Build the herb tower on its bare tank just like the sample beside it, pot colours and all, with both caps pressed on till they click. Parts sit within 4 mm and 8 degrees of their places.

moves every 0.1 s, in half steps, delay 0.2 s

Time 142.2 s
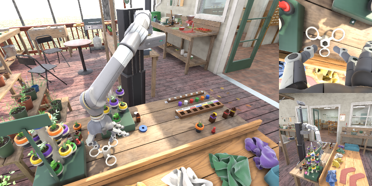C533 R449655376500600500584500555051t500462675i530623659m500536678r470622660e494540451

R498546500
R498552500
R500542498t500504500i500502498m500496500r500503497
R500528500
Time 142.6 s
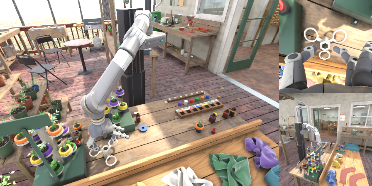C533 R449662376500600500584500555051t500462675i530623659m500536678r470622660e492545452

R500516500t500504500m500496500
R500506498t500504500m500496500
R500504500t500504500m500496500
Rt500504500m500496500
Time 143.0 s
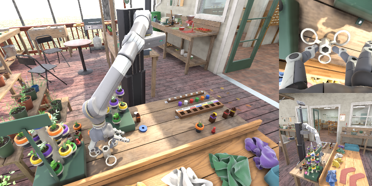C533 R449667376500600500584500555044t500465675i530622660m500532678r470621660e489552454

Rt500504500m500496500
Rt500504500m500496500
Rt500501500m500497500
R500496500t500506498i500500499m500489497r500501499
R500478500t500511497i500496503m500481494r500497502
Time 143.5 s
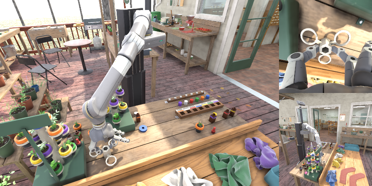C533 R449668376500600500584500555035t500470676i530622660m500528678r470621660e489552454

R502454500t500514495i500493506m500479492r500493505
R502432500500496500500t500515496i500493505m500479493r500493505
R501416502502488500500i500495503r500496503
R501398504502476500500i500496503m500479493r500499501
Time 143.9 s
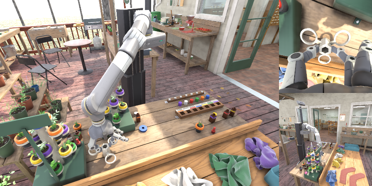C533 R449661376500600499583500555032t500470675i530614666m500526678r470612667e491547452

R502386507502464500500i500493504
R507378514500456500500e526394504
R509376521500452500500i500496502m500478492e528390513
R508378533502452500500i500495503r500499500e530392522
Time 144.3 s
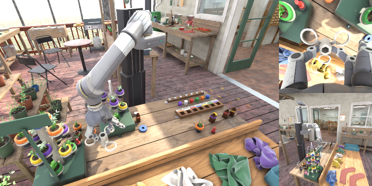C533 R450638377500600500570500572032t500471675i530607671m500526678r470608670e498528451

R507382545502456500500i500494503
R504388557502462500500
R501394568502466500500r500495503
R501402579502474500500i500497501r500493504
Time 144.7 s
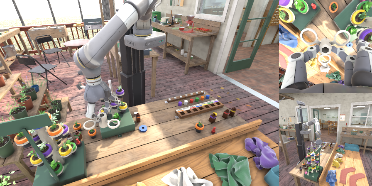C533 R452611385500600499541501591032t500471675i530600674m500526678r470607671e505503456

R498408588504480501500
R501418595504484499500i500497501
R502424599502488499500
R505430604r500498501
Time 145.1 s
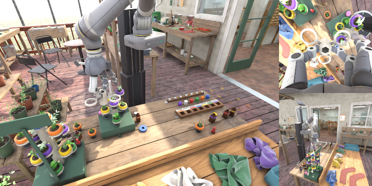C533 R452590403499600499523501597032t500471675i530596676m500526678r470601674e512481467

R508438607502498500500
R508456599
R508476582504500499500e504454557
R505504555
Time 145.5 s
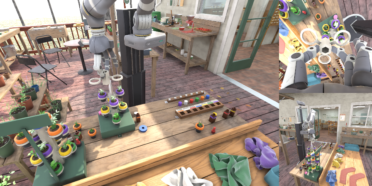C533 R453576426500600498518502598032t500471675i530595676m500526678r470599675e516462484

R501524529
R501520511
hold
hold
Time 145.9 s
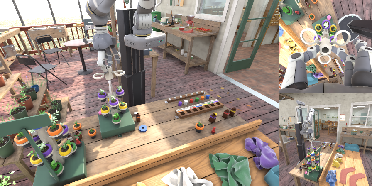C533 R454578437500600500518500598032t500471675i530595676m500526678r470599675e517456492

R498498501
hold
hold
hold
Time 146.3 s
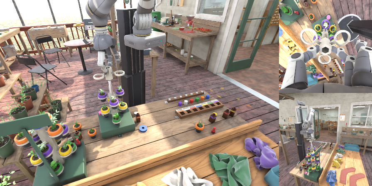C533 R454578437500600500518500598032t500471675i530595676m500526678r470599675e517456492

R500510500
R498524500500502498500
R498530500
R499532498500500498500
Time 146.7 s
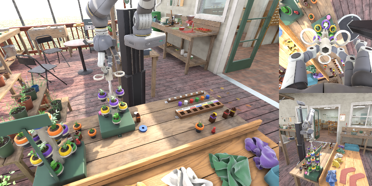C533 R454579437500600500519500598032t500471675i530595676m500526678r470599675e517457491

R500532500
R500534500
R502540500
R500548500
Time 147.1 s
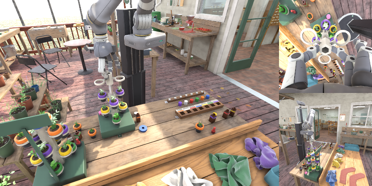C533 R453587436502600501519499598032t500471675i530595676m500526678r470599675e515460486

R500552500
R500552500
R500540500
R500524502t500511497m500483495r500499500
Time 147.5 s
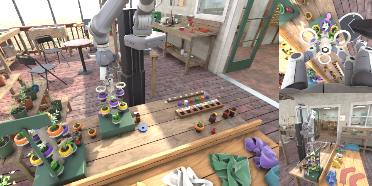C533 R453598436502600501519499598032t500471675i530595676m500526678r470599675e514465481

R500512502t500504499m500494498
R500504500t500499500m500501500r500501500
Rt500498500m500502500r500501500
Rt500496500m500503500
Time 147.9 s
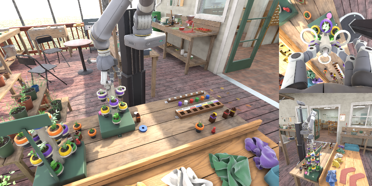C533 R453603436502600501519499598034t500471676i530595676m500527678r470598675e513468477

Rt500496500m500503500
Rt500492500i500514492m500507500r500512493
Rt500495500i500517491r500519488
Rt500496500i500517490r500518488
Ri500515490r500513490
